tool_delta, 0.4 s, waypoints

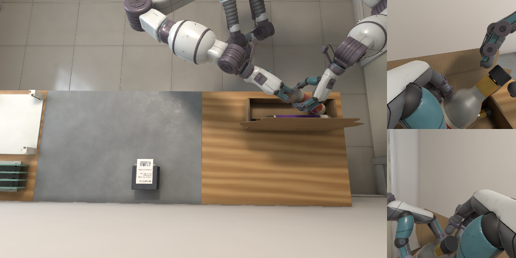R 337 938 341, 69 72 -4, 43 -45 -78, 36, tips 21 29 153, 34 86 154, 9 86 154. L 427 1021 339, -49 87 2, 2 -1 100, 53, tips 21 -21 153, 34 -93 155, 9 -95 155. Base. Camera 1234, -2 98 19, 100 2 0

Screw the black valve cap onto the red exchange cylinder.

R500501500500501463499t500500500i500500500m500501500 L500500499500501500485t504462490i498521495m499518496 B500500500
